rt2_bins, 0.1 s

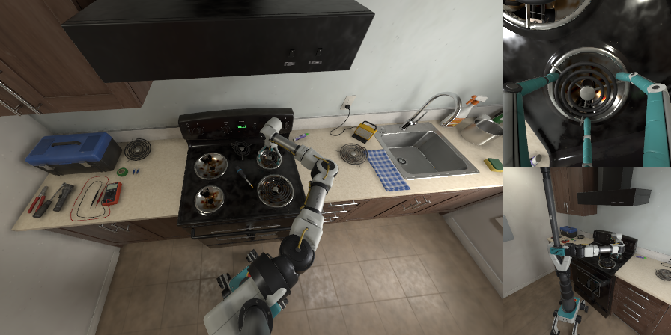R 568 -566 20, -1 -1 -100, 98 18 -1, 129, tips 0 -70 198, 61 36 199, -62 36 200. Base. Head -36 56. Camera 61 -52 963, 45 -32 -83, -58 -81 0

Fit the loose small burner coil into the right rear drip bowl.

0 128 128 128 128 128 128 88 128 128 128 128 128 128 128 128 128 128 128 128 128 128
